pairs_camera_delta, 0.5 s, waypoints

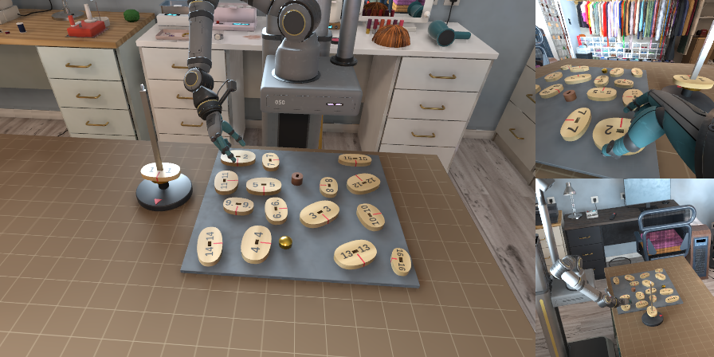R -80 -74 921, 66 68 31, -26 59 -76, 44, tips 13 1 105, 13 77 106, 5 37 62. Base. Camera 549, 1 -79 -62

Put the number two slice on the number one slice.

position x=-1 y=+13 z=+11 rotation rx=+0.1 ry=+0.0 rz=+0.1 grip=+4 thumb thumb_x=+0 thumb_y=-2 thumb_z=-1 index index_x=+0 index_y=+4 index_z=-1 middle middle_x=+0 middle_y=-1 middle_z=+0 | base forward=+0 left=+0 turn_left=+0.0
